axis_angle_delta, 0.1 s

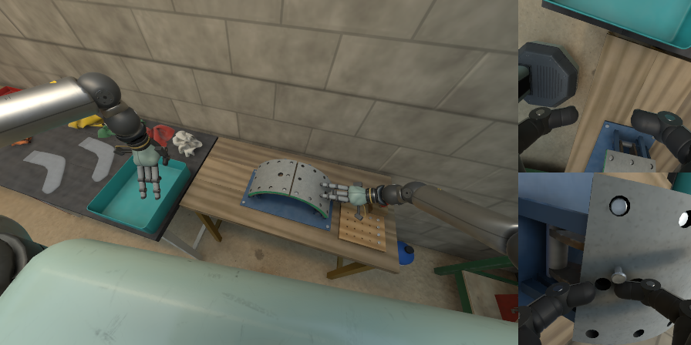R 535 -221 914, 10 81 -57, -18 58 79, 16, tips 0 -17 128, 23 101 130, 0 16 130, -23 100 131. L 434 413 1094, 0 -1 -100, 99 10 0, 45, tips 0 33 129, 23 -103 129, 0 -31 131, -23 -102 130. Base. Head 10 56. Camera 125 12 1648, 55 10 -83, 17 -98 0

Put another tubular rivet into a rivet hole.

right position: 0.2 -0.3 0.4; rotation: -0.06 0.38 0.92 0.8; gripper: 1.2; thumb: 0.0 0.1 -0.1; index: 0.0 -0.2 0.2; middle: 0.0 -0.2 -0.1; ring: 0.0 -0.1 0.1
left position: 0.0 0.0 0.0; gripper: 4.5; thumb: 0.0 0.0 0.0; index: 0.0 0.0 0.0; middle: 0.0 -0.1 0.1; ring: 0.0 0.0 0.0
base: 0.0 0.0 0.0
